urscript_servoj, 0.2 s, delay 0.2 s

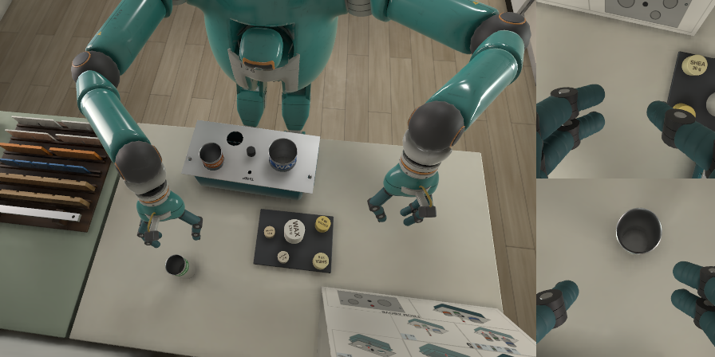R joints 91 40 -55 69 71 -87 123, 649 -127 159, 32 6 -94, 20 -98 0, 70, tips 0 -44 145, 12 43 147, -12 43 147. L joints 93 75 -62 90 -93 90 -43, 565 328 226, 30 5 -95, 16 -99 0, 31, tips 0 25 145, 12 -23 147, -12 -23 146. Torso joints 472. Base. Camera 776 124 870, -38 -8 -92, -13 99 -4
servoj([1.5899, 0.7051, -0.9611, 1.2054, 1.2374, -1.5236, 2.1500]) # right
rq_move(113) # right
set_thumb([0.000, -0.044, 0.145]) # right
set_index([0.012, 0.043, 0.147]) # right
set_middle([-0.012, 0.043, 0.147]) # right
servoj([1.6290, 1.3030, -1.0838, 1.5788, -1.6222, 1.5633, -0.7571]) # left
rq_move(192) # left
set_thumb([0.000, 0.025, 0.145]) # left
set_index([0.012, -0.023, 0.147]) # left
set_middle([-0.012, -0.023, 0.146]) # left
set_torso([0.472])
set_base([0.000, 0.000, 0.0000])

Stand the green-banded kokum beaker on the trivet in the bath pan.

servoj([1.6416, 0.5707, -0.9721, 0.8616, 1.1922, -1.4314, 2.0041]) # right
rq_move(112) # right
set_thumb([0.000, -0.045, 0.145]) # right
